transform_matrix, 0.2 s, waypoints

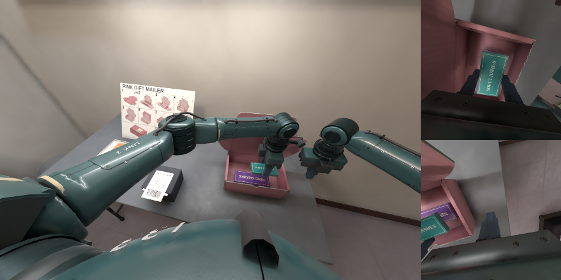R 470 -269 112, 1 -10 -99, 1 -99 10, 0. L 473 -112 102, 0 0 -100, -100 -7 0, 49. Base. Head 14 44. Camera 109 20 564, 70 17 -69, 24 -97 0
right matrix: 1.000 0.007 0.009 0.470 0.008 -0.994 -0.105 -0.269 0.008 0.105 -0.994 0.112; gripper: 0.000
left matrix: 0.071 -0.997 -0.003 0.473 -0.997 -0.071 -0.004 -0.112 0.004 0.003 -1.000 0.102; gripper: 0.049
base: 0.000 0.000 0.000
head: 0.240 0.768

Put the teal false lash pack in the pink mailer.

left matrix: 0.068 -0.998 -0.007 0.472 -0.998 -0.068 -0.005 -0.105 0.005 0.007 -1.000 0.086; gripper: 0.041
head: 0.238 0.768
